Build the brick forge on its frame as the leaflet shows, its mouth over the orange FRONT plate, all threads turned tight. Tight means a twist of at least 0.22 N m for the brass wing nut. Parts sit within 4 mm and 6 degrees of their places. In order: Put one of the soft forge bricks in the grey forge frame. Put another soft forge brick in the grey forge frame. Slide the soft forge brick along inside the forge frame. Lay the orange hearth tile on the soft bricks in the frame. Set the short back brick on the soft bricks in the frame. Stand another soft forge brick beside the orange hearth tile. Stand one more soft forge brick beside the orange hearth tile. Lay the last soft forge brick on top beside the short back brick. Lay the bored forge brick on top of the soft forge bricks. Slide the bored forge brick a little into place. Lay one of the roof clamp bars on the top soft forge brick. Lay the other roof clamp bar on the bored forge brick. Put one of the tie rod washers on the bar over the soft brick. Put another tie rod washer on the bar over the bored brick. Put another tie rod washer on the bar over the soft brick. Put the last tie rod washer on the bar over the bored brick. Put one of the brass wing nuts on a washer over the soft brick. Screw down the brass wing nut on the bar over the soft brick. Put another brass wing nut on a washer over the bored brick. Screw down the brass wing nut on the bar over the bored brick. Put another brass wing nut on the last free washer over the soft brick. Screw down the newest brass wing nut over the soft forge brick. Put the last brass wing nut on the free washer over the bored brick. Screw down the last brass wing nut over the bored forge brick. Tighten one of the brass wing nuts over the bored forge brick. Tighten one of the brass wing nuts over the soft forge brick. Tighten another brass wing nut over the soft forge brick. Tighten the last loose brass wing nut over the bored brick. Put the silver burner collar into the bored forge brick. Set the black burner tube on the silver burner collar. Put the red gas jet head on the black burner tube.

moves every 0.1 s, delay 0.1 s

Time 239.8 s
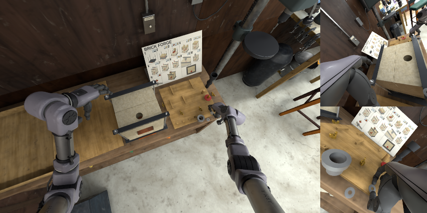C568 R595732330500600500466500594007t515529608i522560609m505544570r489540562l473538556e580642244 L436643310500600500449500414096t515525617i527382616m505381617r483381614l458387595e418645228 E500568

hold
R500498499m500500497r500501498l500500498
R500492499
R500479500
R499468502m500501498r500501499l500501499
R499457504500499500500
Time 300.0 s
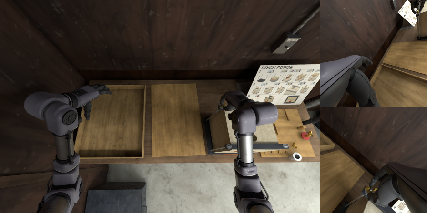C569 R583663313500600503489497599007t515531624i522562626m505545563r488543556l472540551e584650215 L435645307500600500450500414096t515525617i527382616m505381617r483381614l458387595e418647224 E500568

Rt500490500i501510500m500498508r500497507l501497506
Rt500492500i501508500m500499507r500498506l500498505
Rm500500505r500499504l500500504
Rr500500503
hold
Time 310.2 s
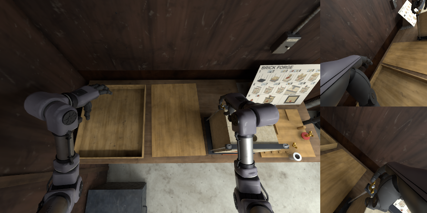C569 R582663310500600500489500599026t515519624i523576625m505544574r489540566l473538560e584650214 L435645307500600500450500414096t515525617i527382616m505381617r483381614l458387595e418647224 E500568

R512500497
R512500494i500499501
R510500491i500497500
R507500490i500495500
R504501493i500494499
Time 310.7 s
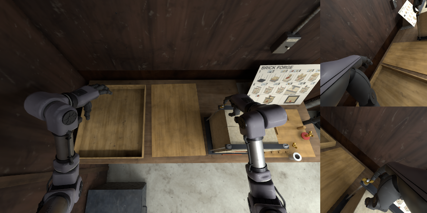C569 R588662308500600500489500599029t515518624i524581626m505544574r489540566l473538560e595646210 L435645307500600500450500414096t515525617i527382616m505381617r483381614l458387595e418647224 E500568

Ri499492499
Ri499491499
Ri499491499
Ri499490499
Ri499490499
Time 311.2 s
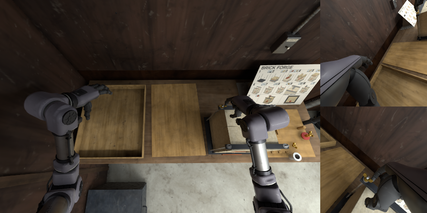C569 R589663307500600500489500599028t515518624i523579626m505544574r489540566l473538560e597645208 L435645307500600500450500414096t515525617i527382616m505381617r483381614l458387595e418647224 E500568

Ri499490499
Ri499490499
Ri499490499
hold
Ri499491498
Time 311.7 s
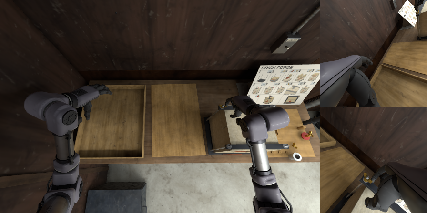C569 R589663307500600500489500599026t515518624i523575626m505544574r489540566l473538560e597645208 L435645307500600500450500414096t515525617i527382616m505381617r483381614l458387595e418647224 E500568

hold
R500496498
R500484498
R500473499t500502500i500497500
R500471499t500505500i500503501
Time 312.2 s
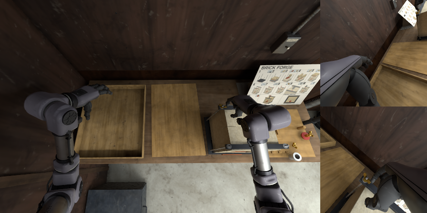C569 R589660307500600500489500599023t515518624i523570625m505544574r489540566l473538560e599644209 L435645307500600500450500414096t515525617i527382616m505381617r483381614l458387595e418647224 E500568

R500477500i501506501
R500488500t500505500
Rt500502500i500496500
Rt499500500i500500501
Rt500501500i500497500
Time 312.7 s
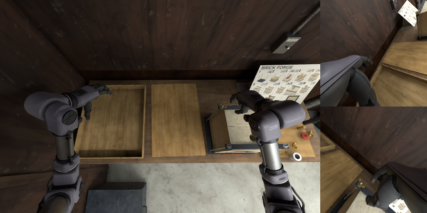C569 R589650306500600500489500599019t515524624i523573626m505544574r489540566l473538560e604641212 L435645307500600500450500414096t515525617i527382616m505381617r483381614l458387595e418647224 E500568

hold
Rt501505499i500493498m500500499l500500499 B498494500
Rt500501500i500498500m500500501l500499500 B496484500
Rt500501500i500499500m500500501 B493472500
Rt500505499i500496499m500500499r500500499l500500499 B490462501
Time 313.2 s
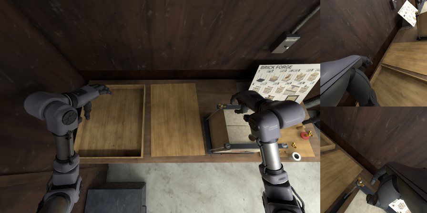C568 R586649308500600500490500600013t515527624i522567625m505544574r489540566l473538559e600639214 L432643311500600500449500414096t515525617i527382616m505381617r483381614l458387595e414645228 E500568

Rt500499500i500500501m500500499r500500501l500501500 B487453501
Ri500500501 B485446501
Ri500502501m500500501r500500501l500500501 B484441501
B483438501
B483438501
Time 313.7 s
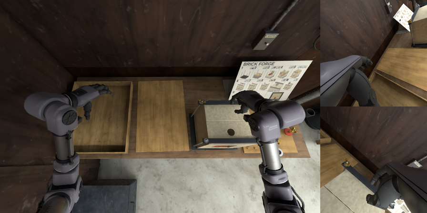C569 R588649306500600500489500599014t515526624i522567626m505543574r489540567l473538559e603640212 L434644306500600500450500414096t515525617i527382616m505381617r483381614l458387595e416646223 E500568

B483440501
R499500500 B484442500
B485447500
B488456501
B491465501
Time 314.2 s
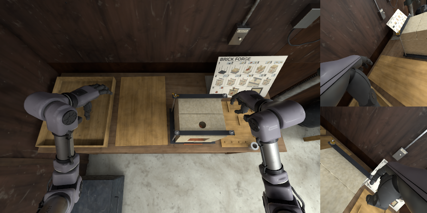C569 R592652304500600500488500599015t515525624i522567626m505544574r489540567l473538560e607643210 L438648303500600500450500413096t515525617i527382616m505381617r483381614l458387595e421649221 E500568

B493475500
B496486500
hold
hold
hold
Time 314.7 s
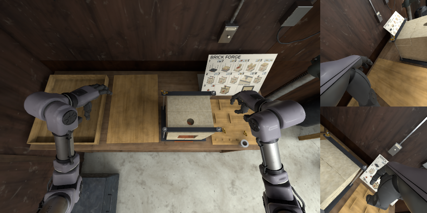C569 R585647309500600500489500599015t515525624i522567626m505544574r489540567l473538560e599638215 L430642309500600500450500414096t515525617i527382616m505381617r483381614l458387595e413644227 E500568

hold
hold
hold
R504510498500495500500
R507522497500489500500
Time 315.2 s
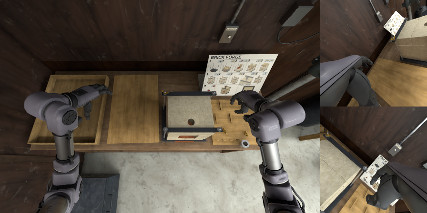C568 R584650309500600500489500599015t515525624i522567626m505544574r489540567l473538560e599641214 L430645309500600500450500413096t515525617i527382616m505381617r483381614l458387595e413647226 E500568

R511530495500484501500
R512534495501482501500
R513535495501482501500
R512536495501481501500
R513537495501481501500
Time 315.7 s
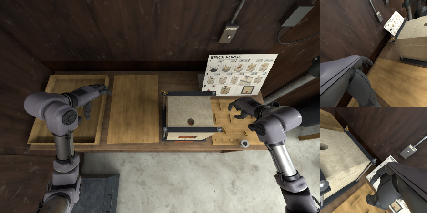C568 R589666306499600500461500592015t515525624i522567626m505544575r489540567l473538560e611633206 L430645309500600500450500413096t515525617i527382616m505381617r483381614l458387595e413647226 E500568

R513536495501481501500
R512536495501481500500
R512535496501481500500
R512535496500481500500
R513535495500481500500
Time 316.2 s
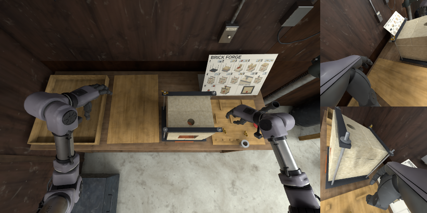C568 R596687304498600501430498572015t515525624i522567626m505544575r489540567l473538560e611632207 L430645309500600500450500413096t515525617i527382616m505381617r483381614l458387595e413647226 E500568

R513536495501481500500
R512535495501481500500
R512535495500481500500
R512535496500482500500
R508532497501487500500
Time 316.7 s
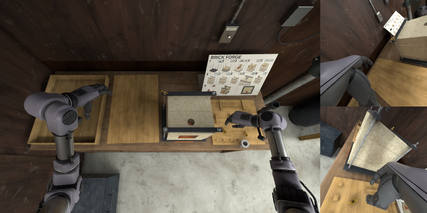C568 R602704301497600501411497546015t515525624i522567626m505544575r489540567l473538560e604637220 L430645309500600500450500413096t515525617i527382616m505381617r483381614l458387595e413647226 E500568

R505529498500491500500
R502520498
R501509500500499499500
hold
hold
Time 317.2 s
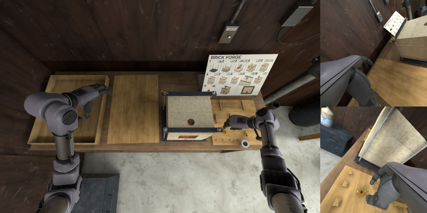C567 R605719300496600501404496529015t515525624i522567626m505544575r489540567l473538560e598638231 L430645309500600500450500413096t515525617i527382616m505381617r483381614l458387595e413647226 E500568

hold
hold
R499511497
R498521494
R497524494500499500500
R499519497
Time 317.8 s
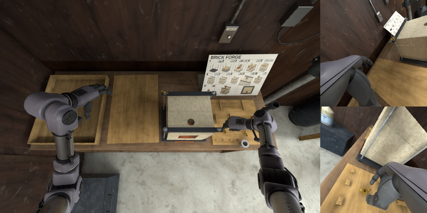C568 R605724299496600501404496529015t515525624i522567626m505544575r489540567l473538560e597638233 L430645309500600500450500413096t515525617i527382616m505381617r483381614l458387595e413647226 E500568

R500511500
hold
hold
Rt500502500i500497500
Rt500505500i500494500
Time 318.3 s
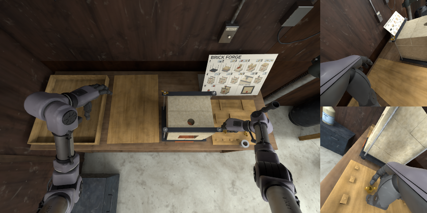C568 R605729298496600501404496528015t515525624i522567626m505544575r489540567l473538560e594638238 L430645309500600500450500413096t515525617i527382616m505381617r483381614l458387595e413647226 E500568

hold
Rt500504500i500494500
Rt500504500i500494500
Ri500494500
Rt500501500i500498499
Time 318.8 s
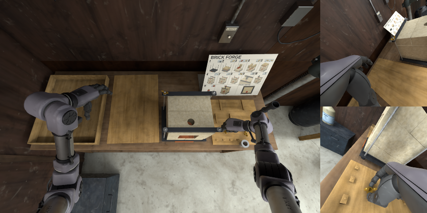C568 R605729298496600501404496528005t515531624i522560626m505544575r489540567l473538560e594638238 L430645309500600500450500413096t515525617i527382616m505381617r483381614l458387595e413647226 E500568

Rt500503499i499494498m500500499r500500499l500500499
Rt501508497i499491496m500500497r500500497l500500498
Rt501512496i499488495l500500497
Ri499489496m500500497r500500497
R500500500m500500497r500500497l500500498
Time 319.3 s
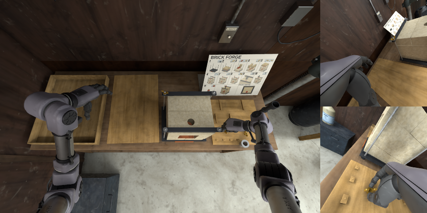C568 R605729298496600501404496528004t514532624i521557625m505544572r489540564l473538557e594638238 L430645309500600500450500413096t515525617i527382616m505381617r483381614l458387595e413647226 E500568

Rt503511497m500500497r500500497l500500498
Rm500500497r500500497l500500498
hold
Rm500500497r500501497l500501498
R500497500
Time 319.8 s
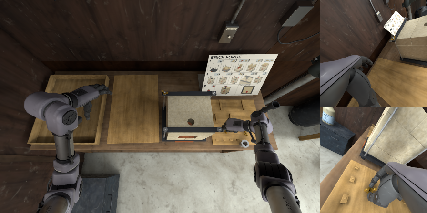C568 R605729298496600501404496528003t514532624i521557625m505544568r489540560l473538555e594638238 L430645309500600500450500413096t515525617i527382616m505381617r483381614l458387595e413647226 E500568

R500491500m500500497r500501497l500501498
R500480500500502500500
R498470501500505500500m500501498r500501499l500501498
R495466501500510500500
R492466503500515500500
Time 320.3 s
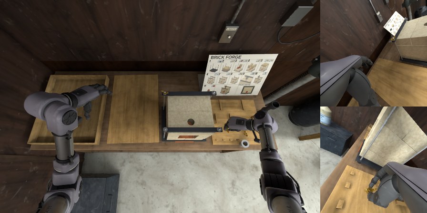C568 R604721298497600501405497531004t514532624i521557625m505544564r488541556l473539552e598639228 L430645309500600500450500413096t515525617i527382616m505381617r483381614l458387595e412647226 E500568

R490468504500517501500t503511497m500501499r500501499l500501499
R490469504501518501500
R491470503501518501500
R491471503500517501500
R490471504500517501500
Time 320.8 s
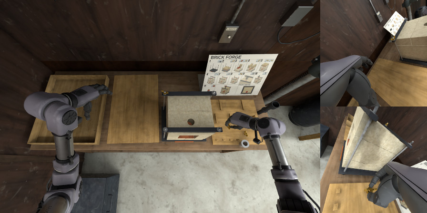C568 R599701300498600502422497562004t515532624i521557625m505545563r488543556l472540551e607636210 L430645309500600500450500413096t515525617i527382616m505381617r483381614l458387595e412647226 E500568

R490471504500518500500
R490471504500518500500
R490470504501518501500
R490471504501518501500
R490471503500518500500
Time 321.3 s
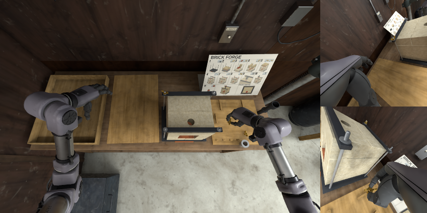C568 R594685302498600503447496585004t515532624i521557625m505545563r488543556l472540551e611633201 L430645309500600500450500413096t515525617i527382616m505381617r483381614l458387595e413647226 E500568

R490471504500517500500
R491471504500518500500
R491471504500518500500
R490470504500518500500
R490471504500517500500
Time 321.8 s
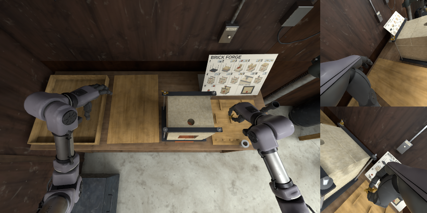C568 R588668304499600504478496597001t515534623i521555625m505545563r488543556l472540551e607636199 L430645309500600500450500413096t515525617i527382616m505381617r483381614l458387595e413647226 E500568

R490471504500517500500t500504499i500495498
R490471503499518500500
R492477503499514500500t499495503i500504503m500498511r500497511l501497509
Rt499499502i500503503
R500498500i500501502
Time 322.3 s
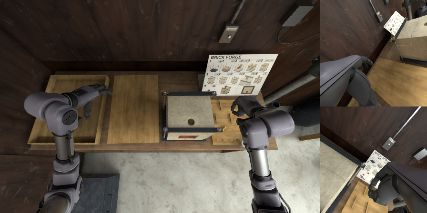C568 R584654306499600504507496600000t515537624i521552625m505544568r489540561l473538555e591646208 L430645309499600500450500413096t515525617i527382616m505381617r483381614l458387595e413647226 E500568

Rt500504500i500497500m500500503
Rt500505500
R500497500500500500500t500499500i500504500
R500490500t500494500i501511501
R500484500t500490500i501513500
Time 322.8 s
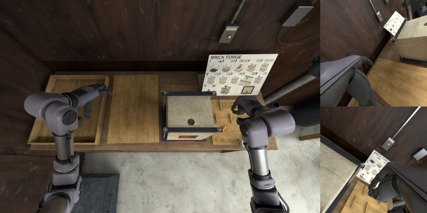C568 R584653306500600504507496600000t515539624i521553626m505543574r489540566l473537560e590646209 L430645309500600500450500413096t515525617i527382616m505381617r483381614l458387595e413647226 E500568

R500483500t500489500i501512500
R500486500t500489500i501510499
R500493500t500489500i501510500
Rt500488500i501511500
hold
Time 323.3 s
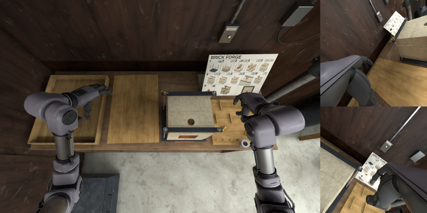C568 R584647306500600504507496600019t515523624i523571626m505543574r489540566l473537560e594645213 L430645309500600500450500413096t515525617i527382616m505381617r483381614l458387595e413647226 E500568

hold
hold
B498496504
B496488511
B493479520
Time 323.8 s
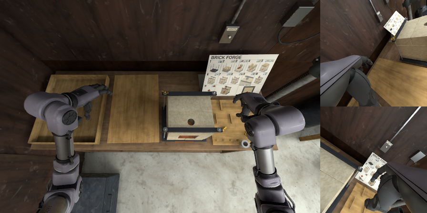C569 R584644306500600504507496600029t515516624i523577626m505543574r489540566l473537560e594642213 L430642309500600500450500413096t515525617i527382616m505381617r483381614l458387595e413644226 E500568

B490471527
B487464534
B484456541
B483451546
B482446551
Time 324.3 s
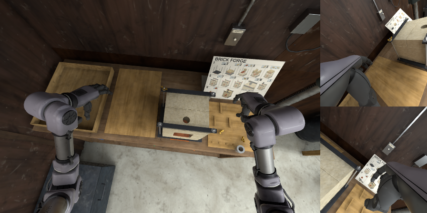C568 R585645306500600504506496600029t515516624i523577626m505543574r489540566l473537560e594643213 L431644307500600500451500413096t515525617i527382616m505381617r483381614l458387595e413646227 E500568

B480441556
B480438558
B480437559
B479435561
B478434562
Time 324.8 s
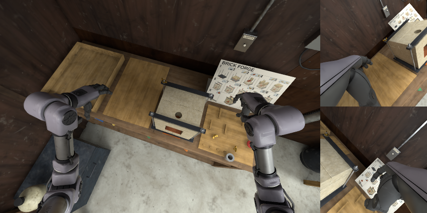C569 R582649303500600504508496600029t515516624i523577626m505543574r489540566l473537560e592647211 L428647307500600500450500414096t515525617i527382616m505381617r483381614l458387595e411649224 E500568

B479438559
B480439558
B482443553
B483447549
B484454544
